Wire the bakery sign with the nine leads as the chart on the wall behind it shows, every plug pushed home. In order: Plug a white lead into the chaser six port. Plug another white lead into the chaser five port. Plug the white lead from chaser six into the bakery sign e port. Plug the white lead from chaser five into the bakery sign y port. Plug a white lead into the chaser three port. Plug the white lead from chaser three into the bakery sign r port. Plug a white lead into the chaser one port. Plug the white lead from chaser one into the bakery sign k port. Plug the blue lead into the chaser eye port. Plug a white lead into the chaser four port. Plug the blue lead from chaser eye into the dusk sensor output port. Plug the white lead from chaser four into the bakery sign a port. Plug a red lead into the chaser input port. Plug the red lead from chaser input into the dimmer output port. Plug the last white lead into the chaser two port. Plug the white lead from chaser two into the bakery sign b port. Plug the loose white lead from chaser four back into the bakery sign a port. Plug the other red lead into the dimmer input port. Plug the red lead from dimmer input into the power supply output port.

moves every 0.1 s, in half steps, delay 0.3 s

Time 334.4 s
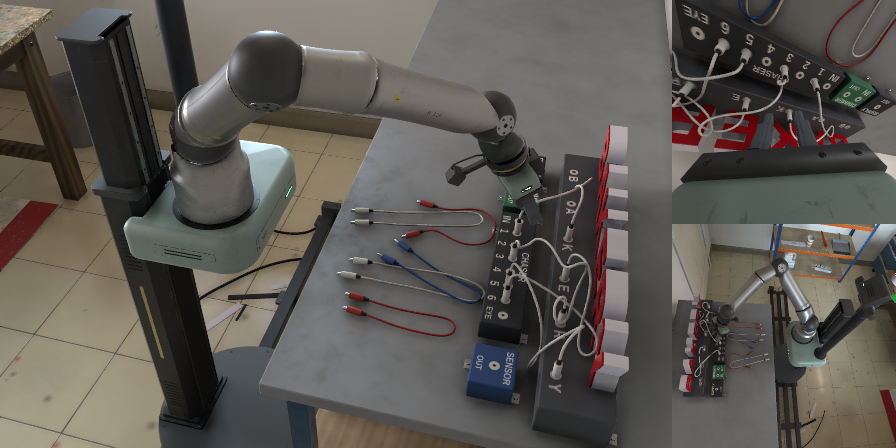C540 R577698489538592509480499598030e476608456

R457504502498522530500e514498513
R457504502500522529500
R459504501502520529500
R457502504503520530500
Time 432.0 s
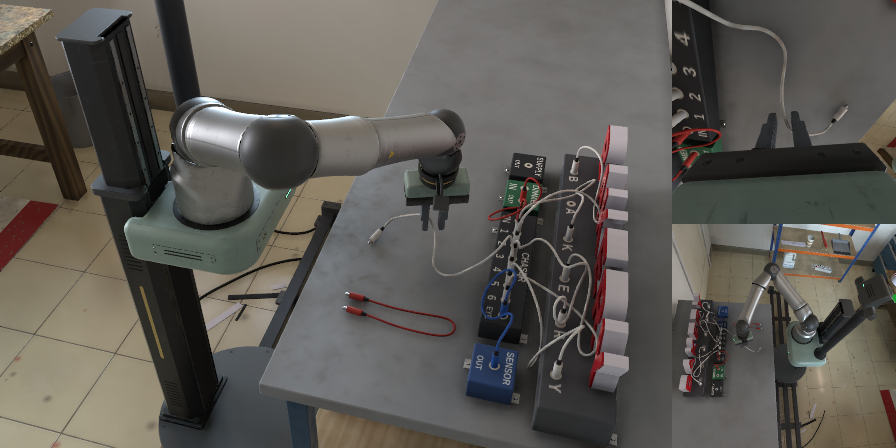C540 R538720509500599514400500496020e479629442

hold
hold
hold
hold
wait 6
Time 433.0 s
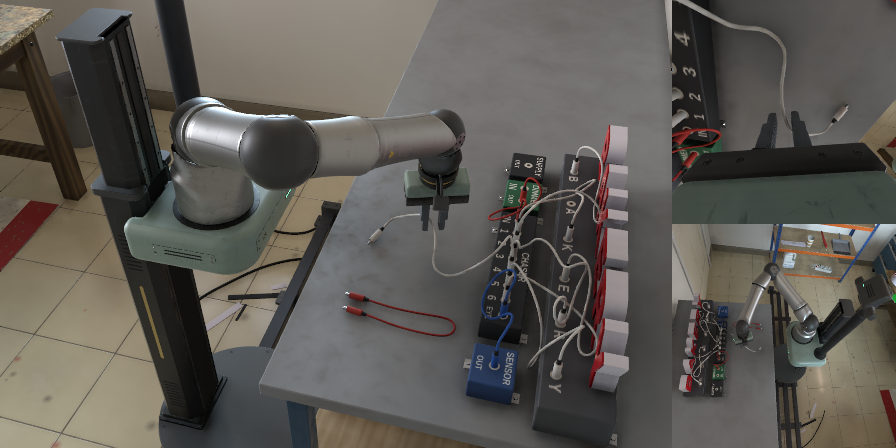C540 R538720509500599514400500496020e479629442

hold
hold
hold
R498500499496506501510
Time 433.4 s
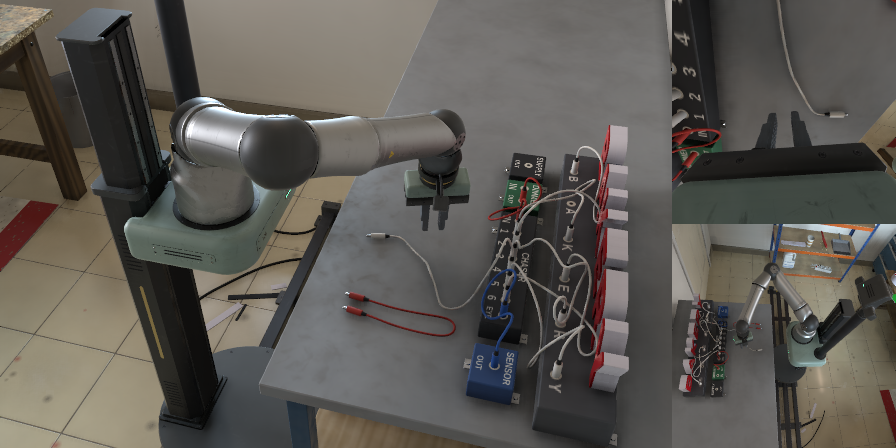C540 R539720509500599514400500496020e479629442

R496502499494514500500
R494502502489520499500
R492502502486526502500
R492502502482530503500
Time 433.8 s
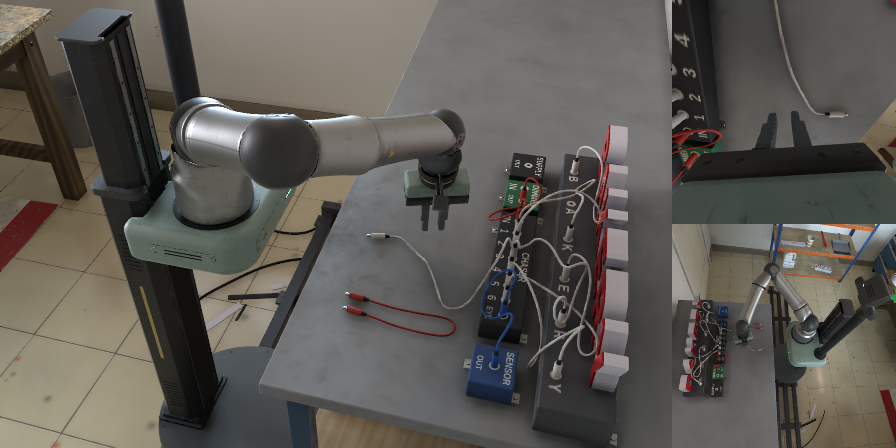C540 R538720509500599513400500498025e479628442

R490500503482532503500e523470535
R490500503483532505500
R490502501483532505500
R488502503483532507500
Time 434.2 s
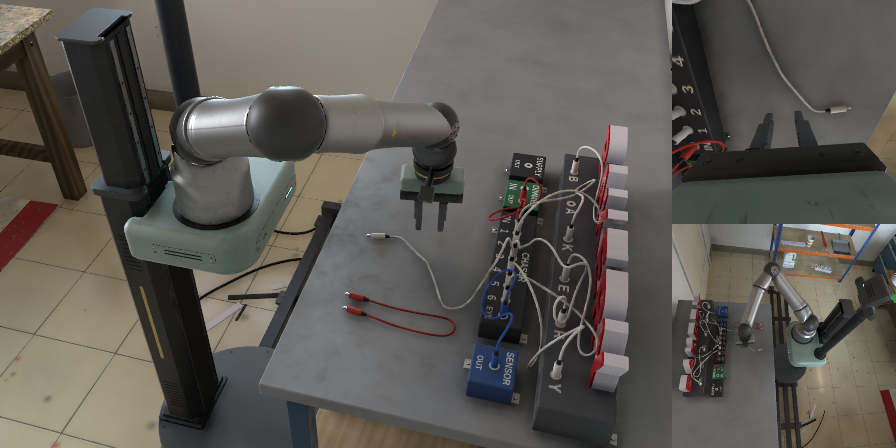C540 R537721509501600502401500517030e482621449

R488500503486530508500
R488502503486530508500
R488502503484530509500e527496530
R487500504484532511500e528502525
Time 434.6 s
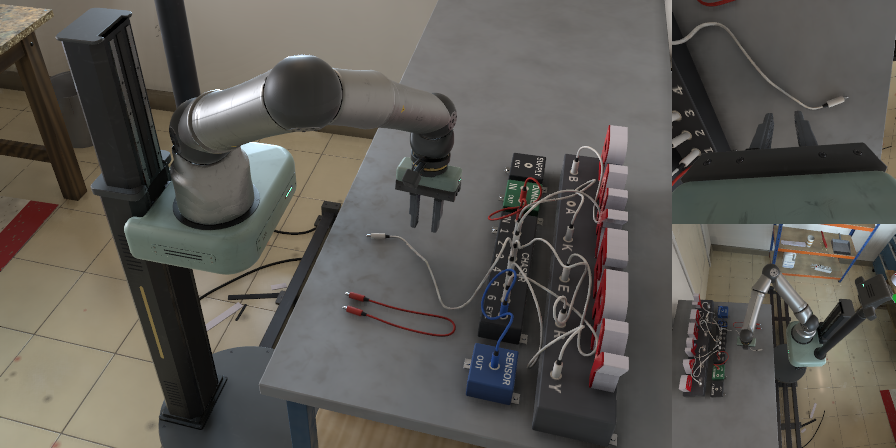C540 R534721510496599490409500541030e487616457

R487500504487532512500
R487500506489530512500
R487502506487530512500
R487502506487532514500
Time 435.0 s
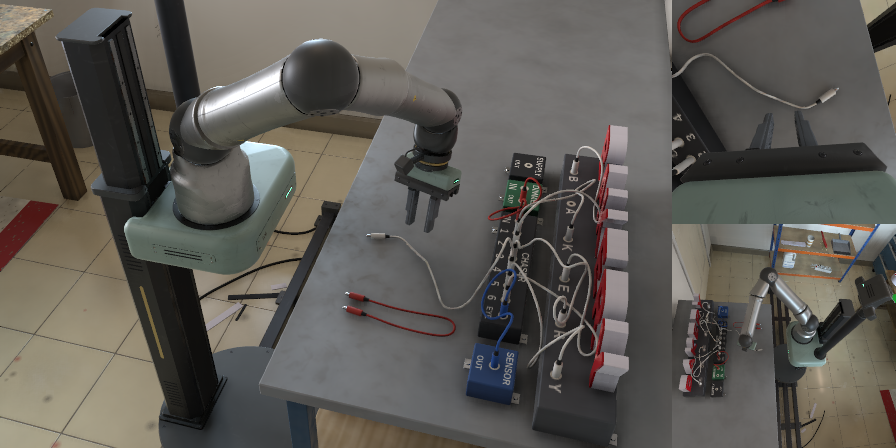C540 R532721510485597481421500561030e493614463

R485500506489532513500
R485500506492530515500
R485500506492530515500e518518505
R488500508492532517500
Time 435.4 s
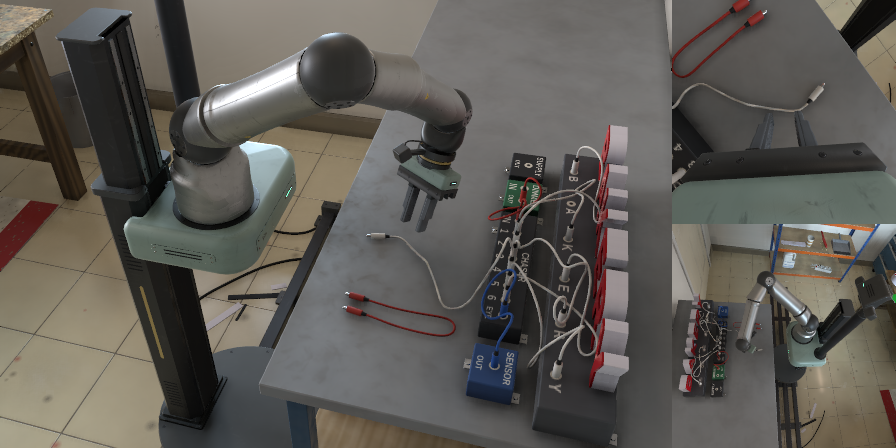C540 R529722511471593477438500578030e498615468

R486500508492532517500
R486500510494530516500
R486500510494530516500
R488500508497532518500
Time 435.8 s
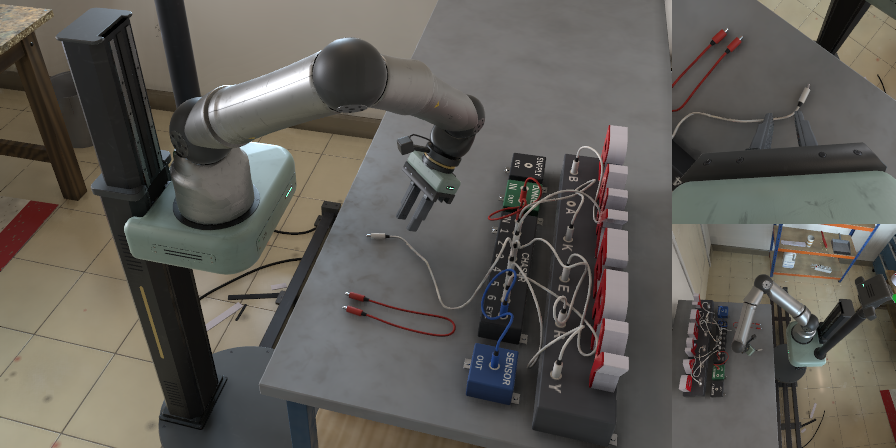C540 R526722513455587480458500591030e502618470

R490500507497532518500e509526487
R492502509499530517500
R494504508500528515500
R495504506499522513500
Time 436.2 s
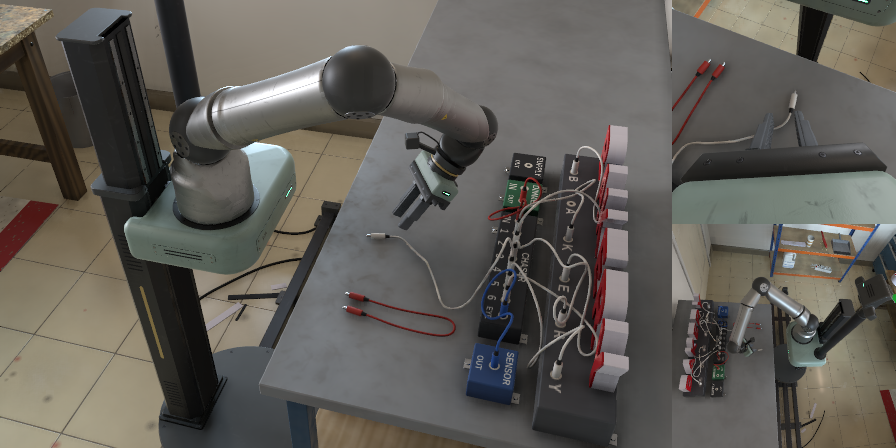C540 R523722515441580489481500598030e505622471

R498502501500516508500
R499500502499508504500
R498500501501504502500
hold
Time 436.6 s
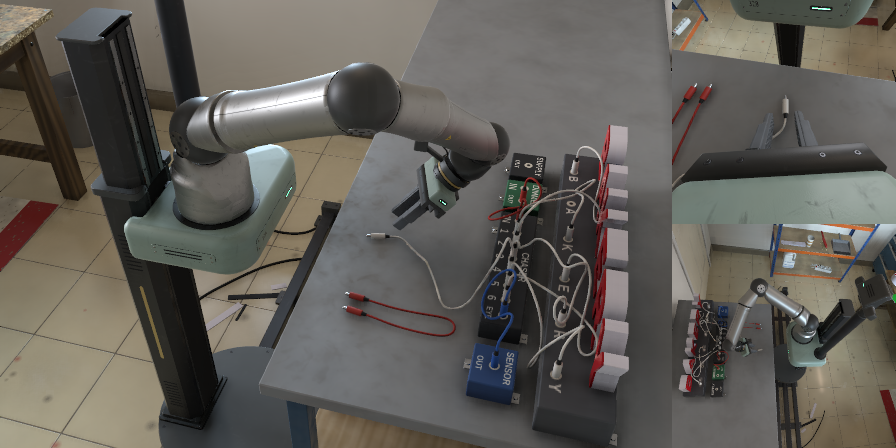C540 R521722517431572501502500600030e506627468

hold
hold
R488510501500500500491
R475522501500502500500
